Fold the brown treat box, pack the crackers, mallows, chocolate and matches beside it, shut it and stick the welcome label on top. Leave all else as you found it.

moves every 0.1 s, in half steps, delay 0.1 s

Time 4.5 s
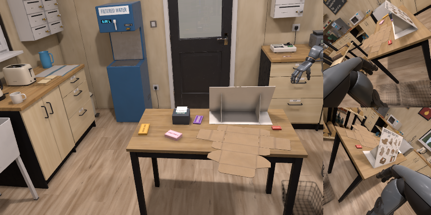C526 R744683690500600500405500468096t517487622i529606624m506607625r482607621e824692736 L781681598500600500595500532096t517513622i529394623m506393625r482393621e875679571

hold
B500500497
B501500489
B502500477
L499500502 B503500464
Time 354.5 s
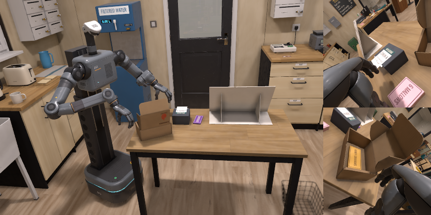C526 R425701605492599489595504470068t517504624i527589625m506589625r484589621e317664600 L486702684502600498403503522079t517501623i528406625m506405625r483405621e440684774

R516486453519470495500 L480522465503480503500
R516486453518468494500 L490512481502490501500
R516486456518470494500
R515486463515474494500
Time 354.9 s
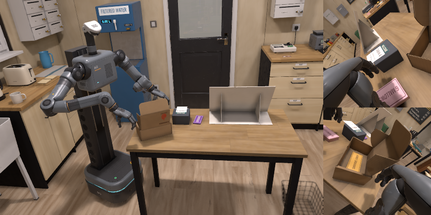C526 R428699596496600501600504491068t517504624i527589625m506589625r484589621e316656596 L481707676500600500400500507079t517501623i528406625m506405625r483405621e440688762

R512490471511480496500
R506496484507488498500
hold
R499500502 L499500502
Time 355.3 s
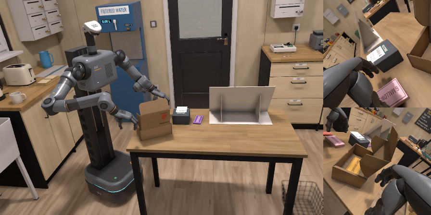C526 R431696589499599511600500510068t517504624i527589625m506589625r484589621e320655594 L481707676500600500400500507079t517501623i528406625m506405625r483405621e440688762

hold
L500504500
L499532502
L499560504500502500500
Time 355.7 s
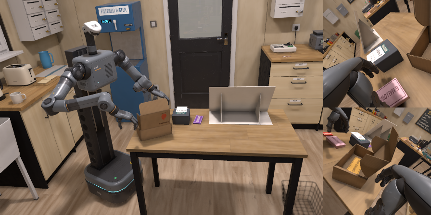C526 R431696589499599511599500510068t517504624i527589625m506589625r484589621e320655594 L481707676500600500400500507079t517501623i528406625m506405625r483405621e439688762

L499576504
L499576502500502500500e487504518
L499558502e493500512
L500536500
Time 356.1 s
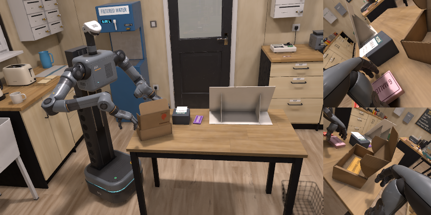C526 R431696589499599511599500510068t517504624i527589625m506589625r484589621e320655594 L481720677500600500400500508079t517501623i528406625m506405625r483405621e436689766

L498516499
hold
L500500500
hold
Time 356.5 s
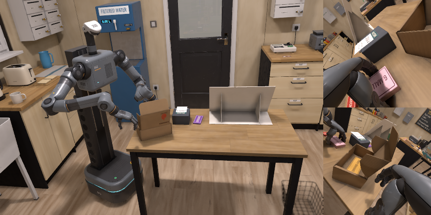C526 R431696589499599511599500510068t517504624i527589625m506589625r484589621e320655594 L481727677500600500400500508079t517501623i528406625m506405625r483405621e435689766

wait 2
Lt500493500i499507500m500505500r501506500
Lt500488500i499512500m500511500r501511500
Lt500496501i500502501m500501500r501506500
Lt500492500i500504500m500502499r501506500
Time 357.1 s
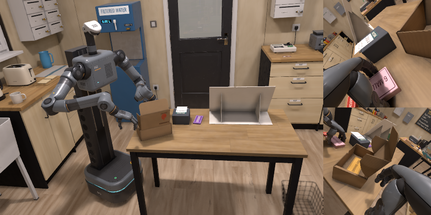C526 R431696589499599511599500510068t517504624i527589625m506589625r484589621e320655594 L481727677500600500400500508065t517494623i527413625m506412625r484413621e435689766

Lt500487500i500506500m500502500r500502500
Lt500485499i499509499
L500476500m500504500r500502500
L500432500t501487499i499508500m500504500r500503500
